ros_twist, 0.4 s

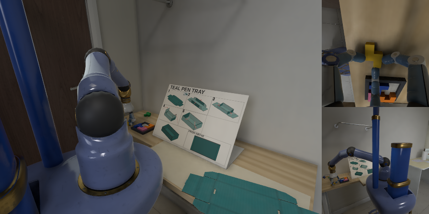R 351 517 9, 0 0 -100, 97 -25 0, 31, tips 0 -31 132, 20 12 132, -14 8 131. Base. Camera -40 -386 439, 55 77 -32, 80 -59 -3

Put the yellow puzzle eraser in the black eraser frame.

twist: {linear: {x: 0.024, y: -0.020, z: 0.086}, angular: {x: 0.00, y: 0.00, z: 0.48}}
gripper: {position: 0.017}
thumb: {thumb_x: 0.000, thumb_y: 0.002, thumb_z: 0.000}
index: {index_x: 0.000, index_y: 0.000, index_z: 0.000}
middle: {middle_x: 0.000, middle_y: 0.000, middle_z: 0.000}
cmd_vel: {linear: {x: 0.000, y: 0.000}, angular: {z: 0.000}}
